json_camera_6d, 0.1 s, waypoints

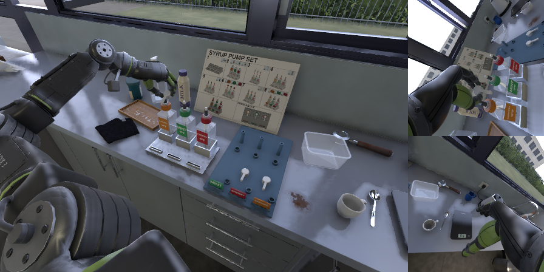R 493 18 293, 0 76 65, 74 -44 51, 96, tips 15 -12 123, 21 106 124, 4 106 125, -13 107 122, -28 104 102. L -129 -146 685, 22 46 86, -95 32 7, 19, tips 14 -31 124, 23 -65 125, 5 -64 125, -10 -43 56, -22 -41 51. Base. Head 48 41. Camera 577, 0 -76 -66
{"right": {"position": [0.493, 0.018, 0.293], "rotation": [-0.668, -0.487, 0.563, 0.744, -0.435, 0.506], "gripper": 0.096, "thumb": [0.015, -0.012, 0.123], "index": [0.021, 0.106, 0.124], "middle": [0.004, 0.106, 0.125], "ring": [-0.013, 0.107, 0.122], "little": [-0.028, 0.104, 0.102]}, "left": {"position": [-0.129, -0.146, 0.685], "rotation": [0.244, 0.831, -0.500, -0.945, 0.319, 0.070], "gripper": 0.019, "thumb": [0.014, -0.031, 0.124], "index": [0.023, -0.065, 0.125], "middle": [0.005, -0.064, 0.125], "ring": [-0.010, -0.043, 0.056], "little": [-0.022, -0.041, 0.051]}, "base": [0.000, 0.000, 0.000], "head": [0.840, 0.712]}

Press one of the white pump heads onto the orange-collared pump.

{"right": {"position": [0.492, 0.018, 0.292], "rotation": [-0.668, -0.488, 0.562, 0.744, -0.436, 0.506], "gripper": 0.096, "thumb": [0.015, -0.012, 0.123], "index": [0.021, 0.106, 0.124], "middle": [0.004, 0.106, 0.125], "ring": [-0.013, 0.107, 0.122], "little": [-0.028, 0.104, 0.102]}, "left": {"position": [-0.145, -0.160, 0.701], "rotation": [0.246, 0.841, -0.482, -0.944, 0.322, 0.079], "gripper": 0.004, "thumb": [0.017, -0.053, 0.116], "index": [0.022, -0.054, 0.122], "middle": [0.005, -0.053, 0.121], "ring": [-0.010, -0.043, 0.056], "little": [-0.021, -0.041, 0.051]}, "base": [0.000, 0.000, 0.000], "head": [0.825, 0.714]}
